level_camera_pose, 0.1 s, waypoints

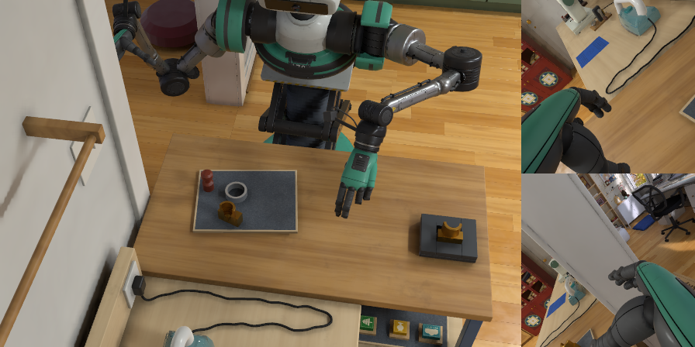R -362 1168 1367, 60 25 -76, -78 -3 -63, 96, tips 15 -12 123, 21 106 124, 4 106 125, -13 107 122, -28 104 102. L 175 1289 1025, -6 100 -3, 33 5 94, 76, tips 15 -2 124, 24 -93 125, 6 -92 125, -10 -41 66, -21 -39 60. Base. Camera 1434, -2 76 65, 100 3 0
R410792592560525424422497437096t500500500i500500500m500500500r500500500l500500500 L544822506494600497533505594076t500500500i500500500m500500500r500500500l500500500 B500500500

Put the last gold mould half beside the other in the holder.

L540822507496600496542505590076r500499499
